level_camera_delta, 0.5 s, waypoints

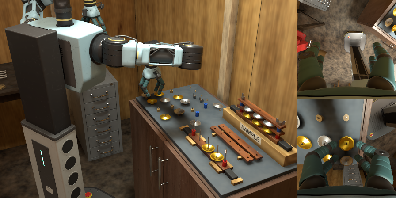R 0 741 1428, 0 100 -1, -92 0 -40, 40, tips 19 -28 131, 19 28 131, -19 28 131, -19 -28 131. L -288 499 1617, 0 100 0, 81 0 -59, 112, tips 19 66 131, 19 -66 131, -19 -66 131, -19 66 131. Base. Camera 831, -1 48 88, 100 2 0

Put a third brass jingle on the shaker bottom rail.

R499514501501500500501t500500500i500499500m500500500r500500500 L500499499500500500500 B500500500
